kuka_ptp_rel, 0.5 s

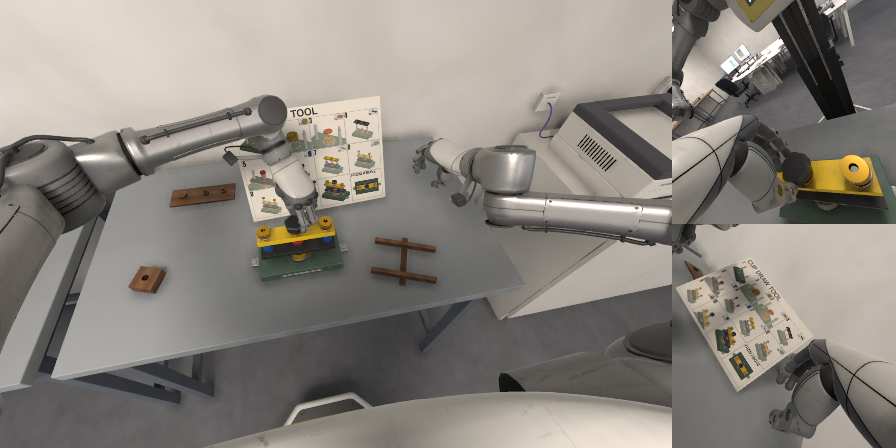R joints 27 78 -57 121 5 -36 64, 609 -347 1041, 36 -8 -93, 86 40 30, 36, tips 14 24 134, 26 76 136, 7 77 135, -11 43 72. L joints 72 28 -71 84 114 -81 -86, 561 -13 1009, 1 -3 -100, 87 50 -1, 28, tips 15 -27 133, 27 -79 136, 6 -65 133, -11 -47 60. Torso joints 863. Base. Camera 129 -17 1553, 59 -12 -80, -20 -98 0

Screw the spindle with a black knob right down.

R: PTP_REL {A1 0.05, A2 -0.03, A3 -0.03, A4 -0.01, A5 0.04, A6 -0.03, A7 -0.03}
R: GRIP(35.7)
L: GRIP(35.0)
L: SET_thumb({thumb_x -2.3, thumb_y 23.8, thumb_z 5.3})
L: SET_index({index_x 1.5, index_y -18.5, index_z 3.3})
L: SET_middle({middle_x -0.1, middle_y -8.8, middle_z 1.4})
